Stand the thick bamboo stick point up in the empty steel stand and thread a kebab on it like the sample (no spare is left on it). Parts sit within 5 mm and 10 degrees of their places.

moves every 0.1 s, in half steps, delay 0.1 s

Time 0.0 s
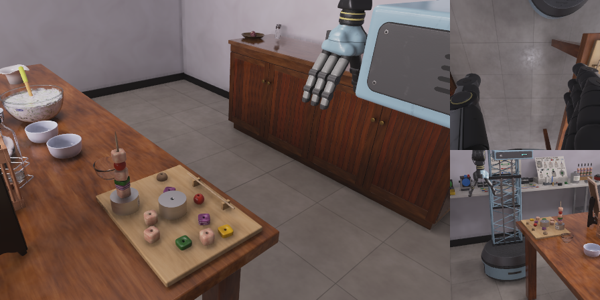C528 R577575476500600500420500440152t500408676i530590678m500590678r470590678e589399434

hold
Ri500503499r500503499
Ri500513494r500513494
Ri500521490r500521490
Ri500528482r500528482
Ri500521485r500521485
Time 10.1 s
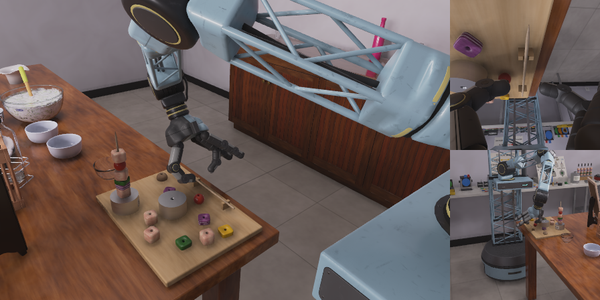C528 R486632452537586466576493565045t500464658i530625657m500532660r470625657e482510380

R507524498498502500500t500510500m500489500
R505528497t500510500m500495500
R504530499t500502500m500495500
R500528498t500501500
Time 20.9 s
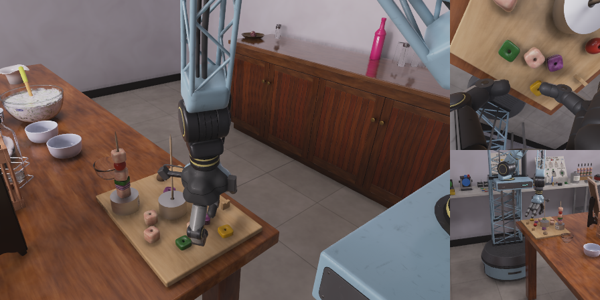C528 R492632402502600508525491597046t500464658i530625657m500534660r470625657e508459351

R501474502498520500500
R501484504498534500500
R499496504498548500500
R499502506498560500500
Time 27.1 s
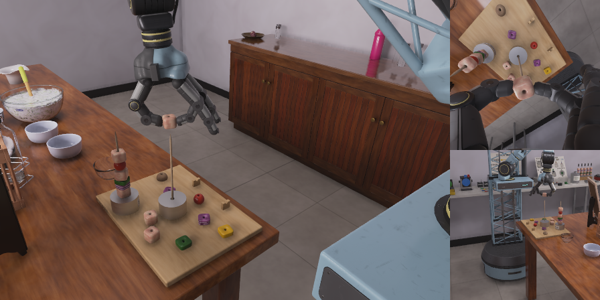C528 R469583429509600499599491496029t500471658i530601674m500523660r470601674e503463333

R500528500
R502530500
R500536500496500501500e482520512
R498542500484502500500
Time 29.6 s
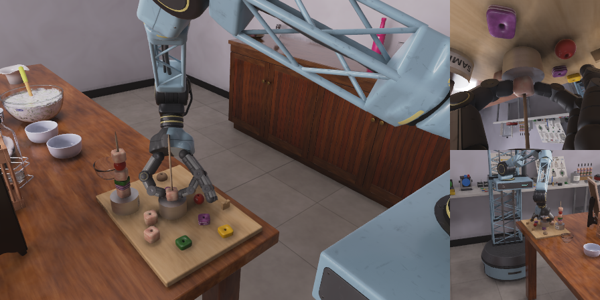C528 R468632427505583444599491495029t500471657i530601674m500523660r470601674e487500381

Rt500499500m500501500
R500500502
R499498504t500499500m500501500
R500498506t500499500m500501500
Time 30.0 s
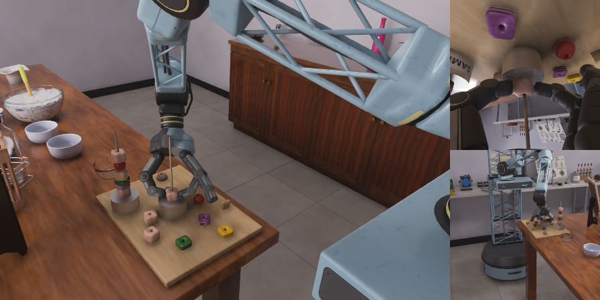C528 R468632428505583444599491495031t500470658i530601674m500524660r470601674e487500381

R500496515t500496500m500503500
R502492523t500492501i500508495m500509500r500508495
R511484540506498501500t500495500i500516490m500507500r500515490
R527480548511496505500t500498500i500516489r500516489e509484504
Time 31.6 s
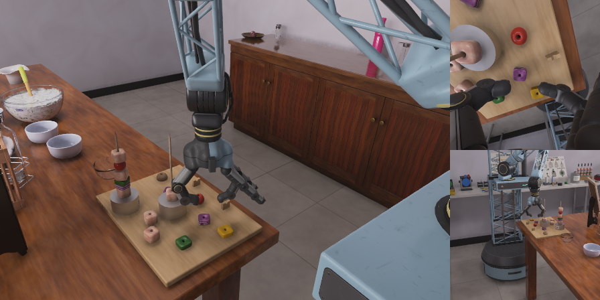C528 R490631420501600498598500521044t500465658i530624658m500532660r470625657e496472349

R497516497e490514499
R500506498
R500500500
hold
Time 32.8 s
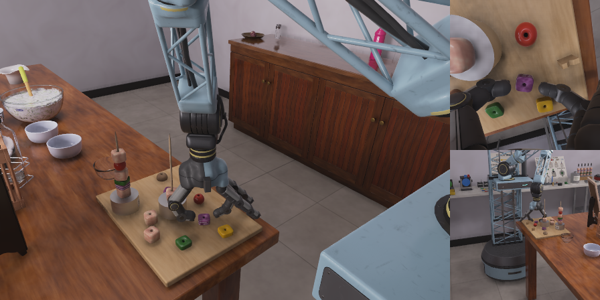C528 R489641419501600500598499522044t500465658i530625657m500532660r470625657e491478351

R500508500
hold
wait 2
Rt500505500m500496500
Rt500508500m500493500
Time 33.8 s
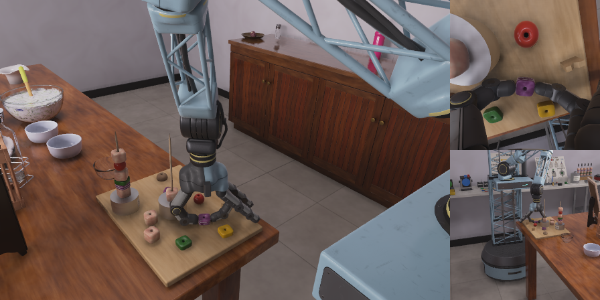C528 R489643419501600500598499522027t500474658i530625657m500524660r470625657e491480352

Rt500497498i500497503m500496497r500497502
R500504500i500493506r500493506
R500496500t500502499i500493506m500494498r500492507
R500484500i500492506r500492506
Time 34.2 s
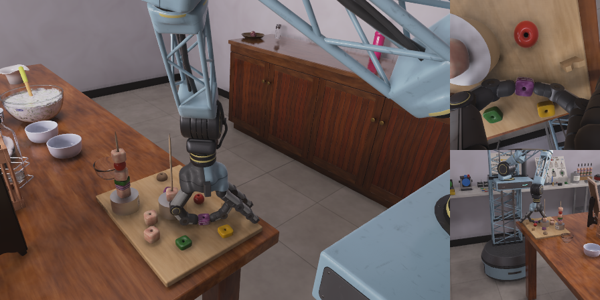C528 R489643419501600500598499522027t500472657i530622659m500523659r470622660e490480352

R499462498i500492506m500496499r500492506
R497436497t500504499i500492506m500496499r500494505e522464462
R489410493i500492505r500492505e530452446
R482390491500502500500i500493504e542444434
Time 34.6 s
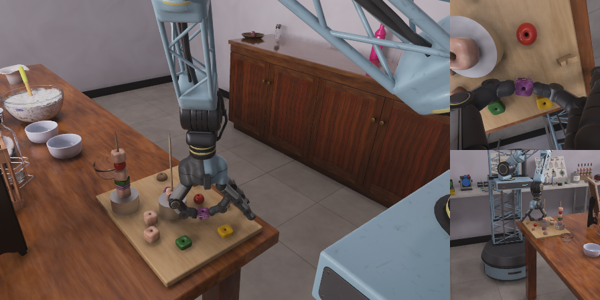C528 R489636419501600500598499522026t500473658i530613667m500522660r470613667e493475348

R473380491500504500500r500496502e546442433
R470376495500506500500i500494503m500495498r500496502e547448436
R465376501500508500500i500494503r500495503
R463378507500510498500
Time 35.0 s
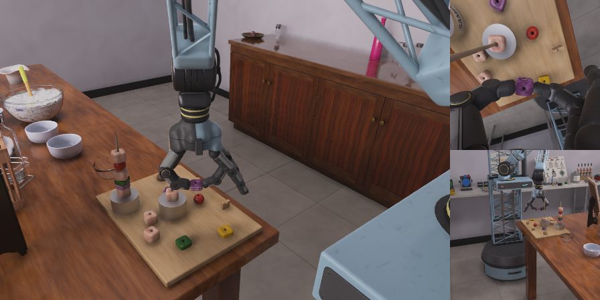C528 R484613417500600500598500519026t500473657i530605671m500522660r470606671e503463335

R461380515499512498500r500495502
R462386521499512498500e522480477
R461406531498512500500e508494492
R457434541500512500500
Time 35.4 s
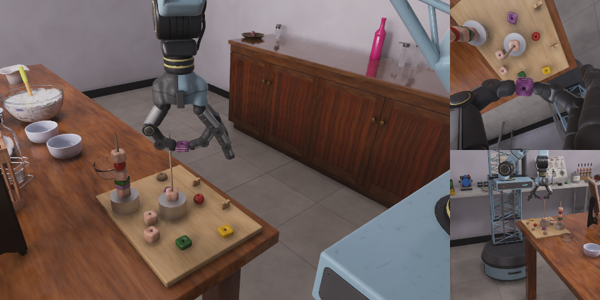C528 R477589420501600500599499511026t500473657i530601673m500522660r470600674e510457328

R461464542500510500500
R470486536500506500500
R484498521
R493500511500502500500
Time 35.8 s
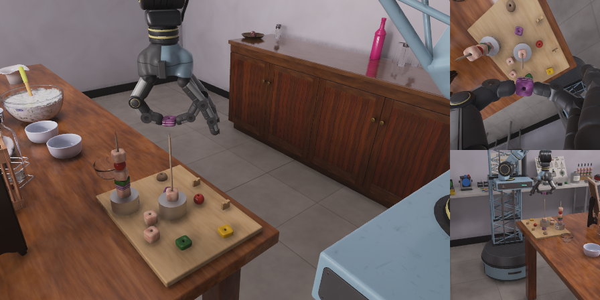C528 R469579427501600500600499505026t500473657i530601673m500522660r470599674e507459330

R498500501
hold
hold
R500510506
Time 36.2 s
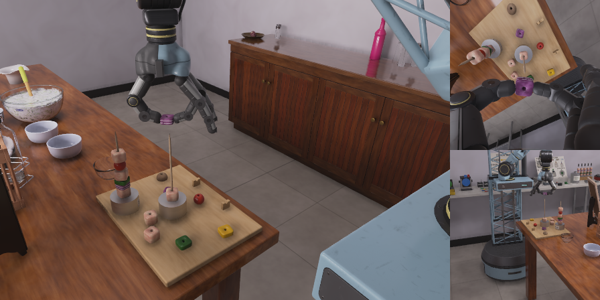C528 R468580428501600500600499504026t500473657i530601673m500522660r470599674e506460331

R501522511
R501532511
R501534504
R500530500
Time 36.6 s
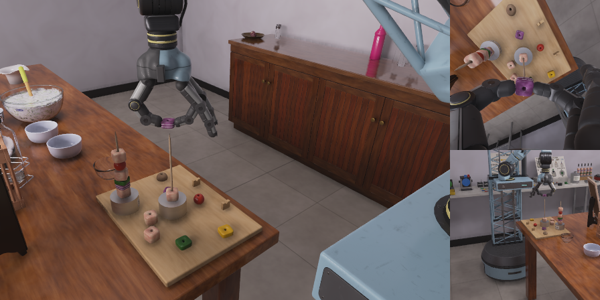C528 R468583430501600500600499504026t500473657i530601673m500522660r470599674e505462333

R500528500
R500530500496500499500
R500536500490500499500
R500542500477500500500e476526556
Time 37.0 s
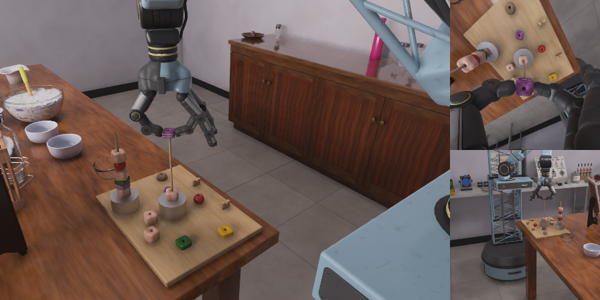C528 R468590430501600499600499504026t500473657i530601673m500522660r470599674e502464335

R500544500467500500500
R502546500459500498500
R500546500459502500500
R500546500459502500500
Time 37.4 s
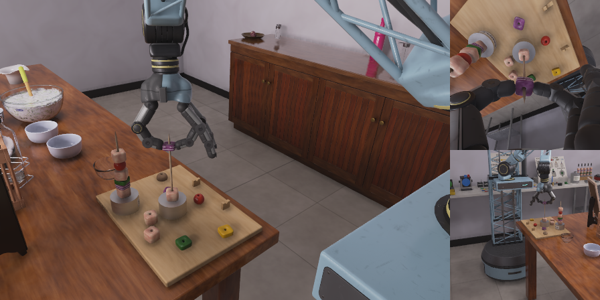C528 R468598429503598479600498504025t500473657i530601673m500522660r470599674e497471349

R500546498459500500500
R500550500459500500500
R500552500463502501500
R500560498475502500500e481564559
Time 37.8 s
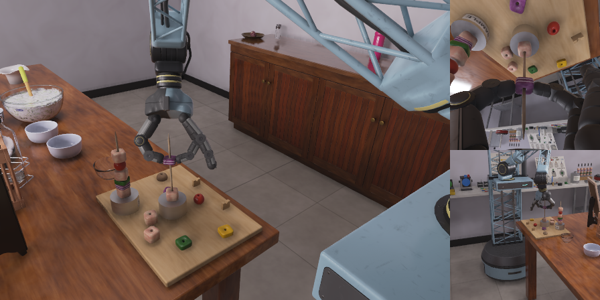C528 R468608428503588453600498504025t500473657i530601673m500522660r470599674e492482368

R501568496
R499564496
R500552500
R500536500
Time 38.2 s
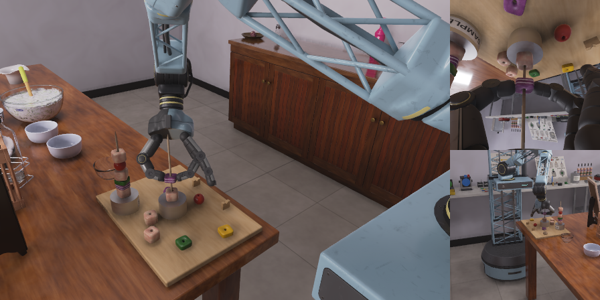C528 R468620427503583444600498504025t500473657i530601673m500522660r470599674e489493377

R500526498
hold
hold
R500500500
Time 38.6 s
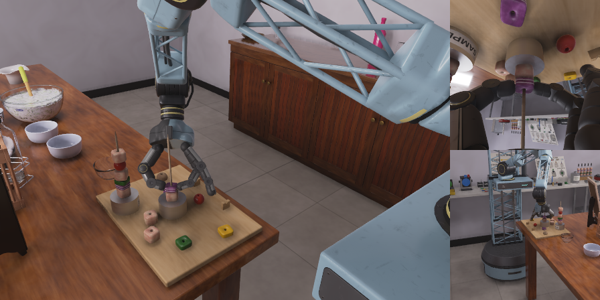C528 R468626428503583444600499504025t500473657i530601673m500522660r470599674e488496379

hold
hold
Rt500502499m500497499
Rt500501500m500499500
Rt500499500m500501500
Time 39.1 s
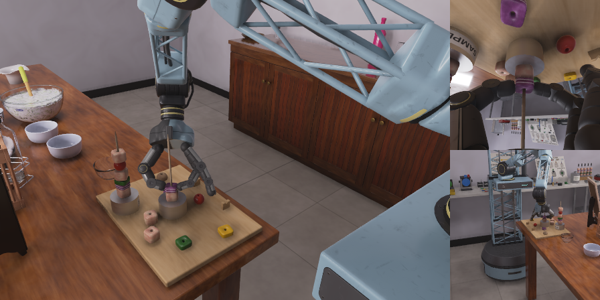C528 R468626427503583444600499503025t500473657i530601673m500522660r470599674e488496379

R500500502
R501500504t500498500m500501500
R500500506
R502496515t500495500m500504500
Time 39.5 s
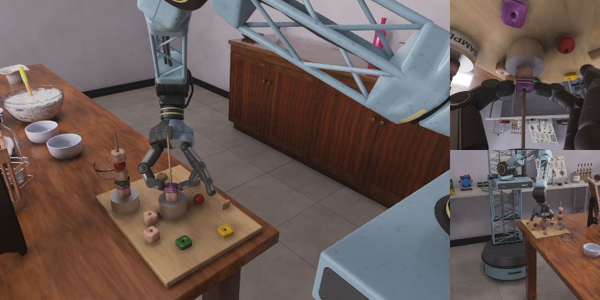C528 R468626428503583444600499504028t500472658i530601673m500524660r470599674e488496379

R506492526502500500500t500492500i500510494m500509499r500510494
R522486543505500503500t500492501i500517490m500510499r500517490e509494515
R545480551510500509500i500519488r500519488e517476513
R580480535517500515500t500498500i500514490m500504500r500515490e528446497
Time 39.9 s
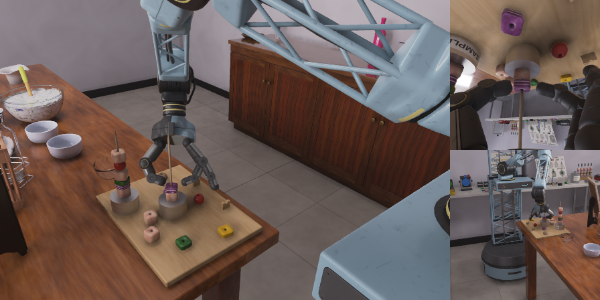C528 R469625433503584445600499504041t500466658i530608669m500530660r470607669e489496381

R608484507525498517500i500508493r500510492
R611494470529494516500r500506495
R591504443532488512500i500503497
R555518415536484505500i500502498e515430399
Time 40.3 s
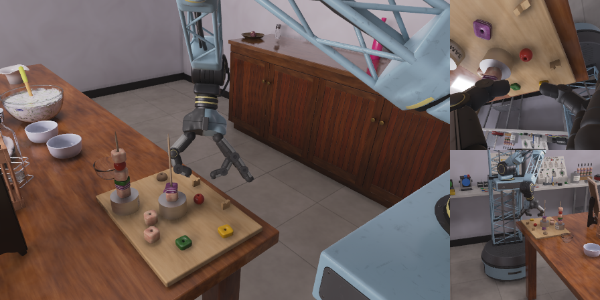C528 R488622436493591458599510506047t500464657i530622659m500534660r470623659e495482378

R517528391537480501500r500501499e508442378
R485532381536480497500e522438390
R466530384534480494500e540436417
R449516398532480496500e535448426
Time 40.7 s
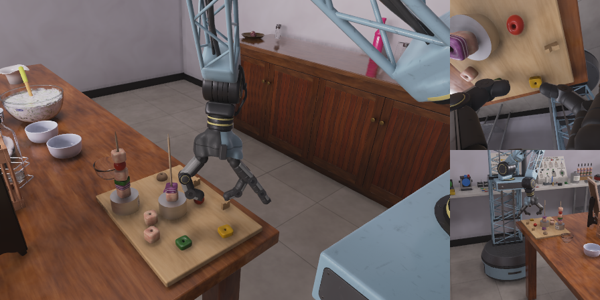C528 R494628417494598480597510521047t500464658i530624657m500534660r470624657e500469359

R440506412526478494500e522466429
R443506440518480494500e502490443
R454512472510484494500
R471522491505490497500
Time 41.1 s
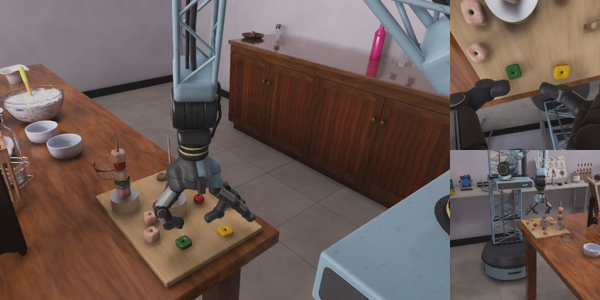C528 R483630400499600498594502535047t500464658i530624657m500534660r470624657e505461346

R486528498
R498522501500500500500
R500510502
hold
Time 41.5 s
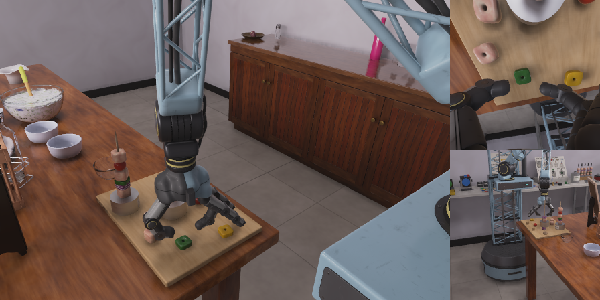C528 R479635399501600501592499539047t500464658i530624657m500534660r470624657e501466344

hold
hold
R502500500
hold
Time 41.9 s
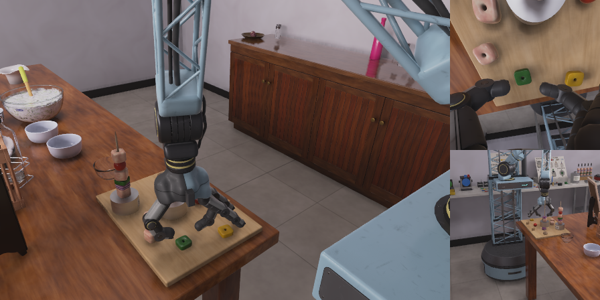C528 R479635399501600500592499539047t500464658i530624657m500534660r470624657e501466344

R502500500
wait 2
R500508500500498500500
R500516500500496500500
R500526500
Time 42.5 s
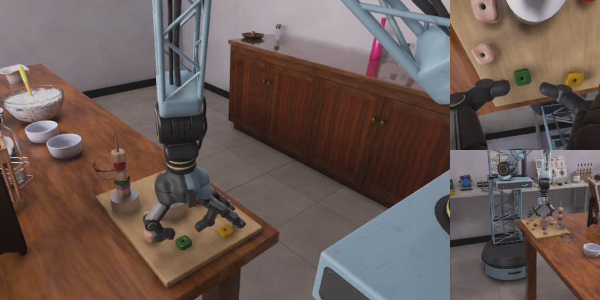C528 R479636399501600500592499540047t500464658i530624657m500534660r470624657e500466344

R500530500
R502530500
R502524500
R501516502
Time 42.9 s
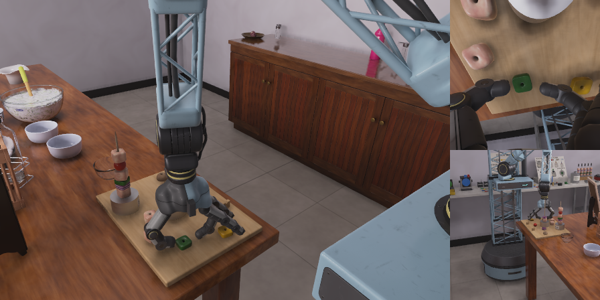C528 R480642399501600500591499541047t500464658i530624657m500534660r470624657e498470348

R498508500
hold
R500500500
hold
hold
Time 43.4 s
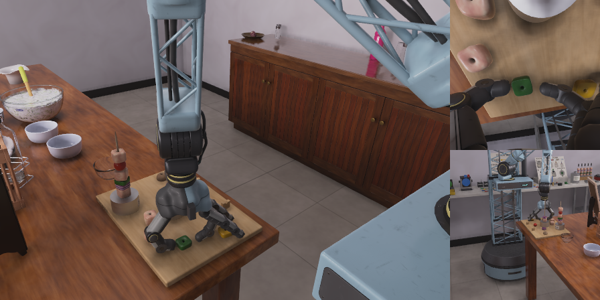C528 R479643399501600500591499541047t500464657i530624657m500534660r470624657e497471349

Rm500499500
Rt500504500m500495500
Rt500507500m500492500
Rt500510500m500489500
Rt500512500m500488500
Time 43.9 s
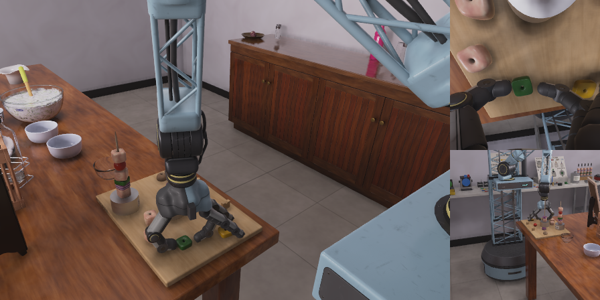C528 R479643399501600500591499541038t500468657i530624657m500529660r470624657e497471350

Rt500511500m500490500
Rt500498500m500499499
Rt500498498i500496504m500497497r500496504
Ri500493506m500496497r500493506
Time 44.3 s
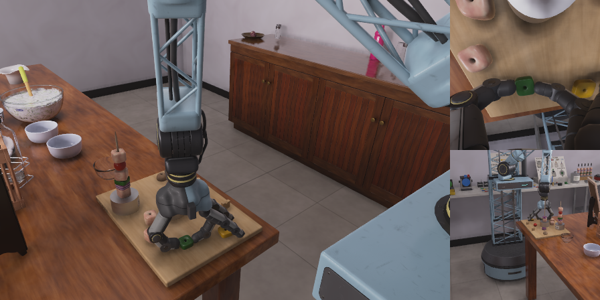C528 R479643399501600501591499541029t500473658i530624657m500525661r470624657e497471349

R500490500t500502499i500493506m500494498r500493506
R500474498i500492506r500492506
R499446496504500501500i500492506r500492506
R498422493506504501500t500504499i500492506r500492506
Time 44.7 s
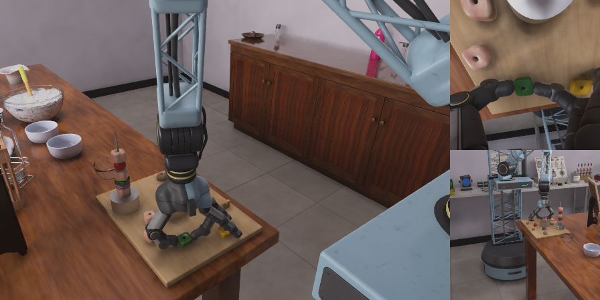C528 R479640399501600501591499541029t500471658i530616664m500523659r470616664e498469348

R493398496510508502500i500492505r500492505
R487386503510514502500i500492505r500492505e567432439
R482382522508518500500e569436466
R480384545502520499500i500494504r500494503e556452483
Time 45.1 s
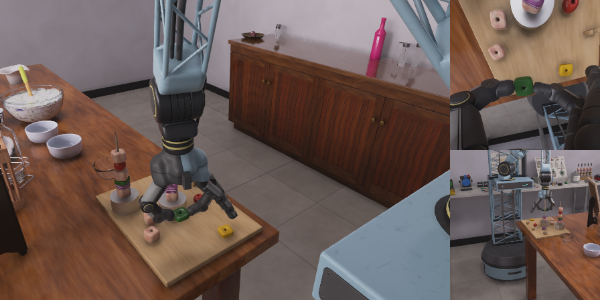C528 R477619398499600507594499534028t500472658i530607670m500523660r470607670e509458336

R478386562496520499500e537470491
R477388566494522499500r500496502e527480501
R478390569492522498500e518486509
R478394569492522498500i500500499r500498501
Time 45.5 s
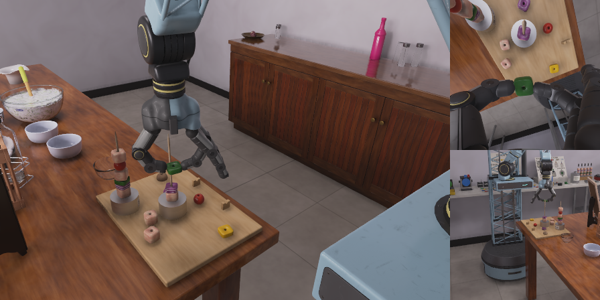C528 R473596410500600504598499520028t500472658i530602673m500523660r470601673e518449334

R476414570494520499500
R478438571496518499500
R483468558498514500500i500499501
R490486541498508500500
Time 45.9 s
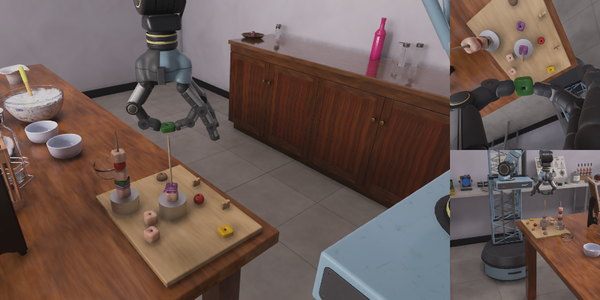C528 R469580424501600500600499507028t500472658i530602673m500523660r470600674e519449338

R495496519
hold
hold
R500500500
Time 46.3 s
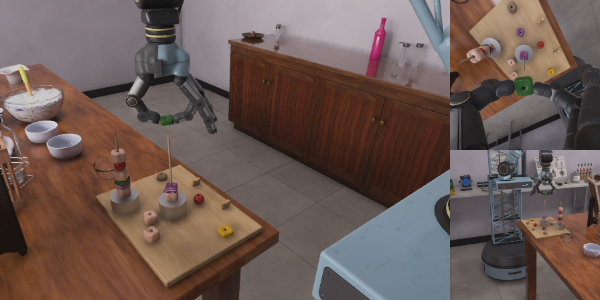C528 R468579427501600500600499505028t500472658i530600674m500523660r470600674e517451341

hold
hold
R498500500
hold
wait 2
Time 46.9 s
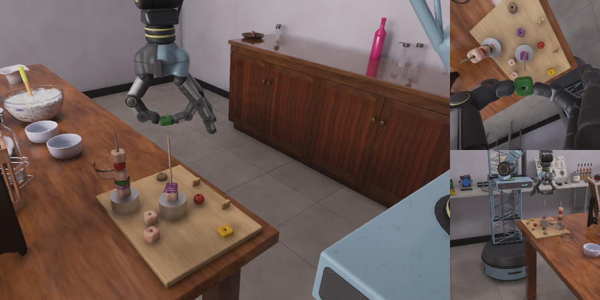C528 R468579427501600500600499505028t500472658i530600674m500523660r470600674e517451341

R499510510
R500524516
R500532516
R500532506
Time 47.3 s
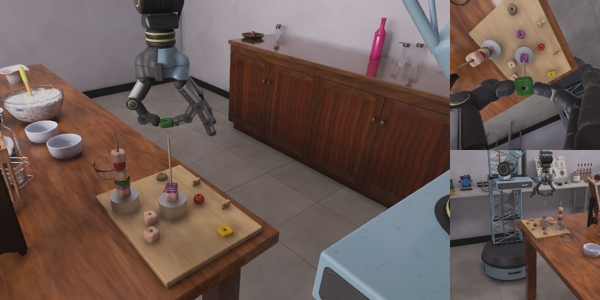C528 R467583429501600500600499505028t500472658i530600674m500523660r470600674e515452343

R502528500
R502528499
R500530500496500501500
R500534500492500500500
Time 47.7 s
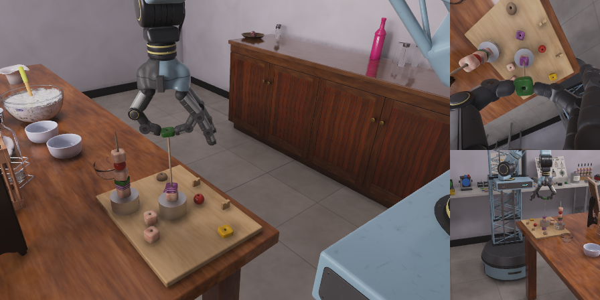C528 R468589430501600500600499505028t500472658i530600674m500523660r470600674e512455345

R500540500480500499500
R500544500469500498500
R502544500461500498500
R502544500461502500500
